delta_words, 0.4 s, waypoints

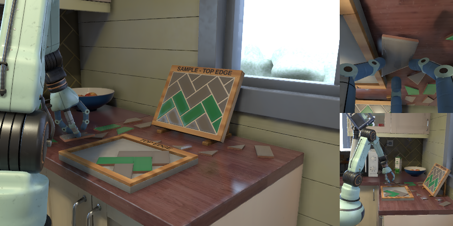R -301 294 1025, 28 94 20, -26 -13 96, 38, tips 0 -29 146, 24 19 146, -18 10 143. Base. Camera 359, 0 22 98, 100 -1 0

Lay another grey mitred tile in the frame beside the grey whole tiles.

R right 159 up 12 near 41 cw 22 close 15t500507498i494492497m500500500
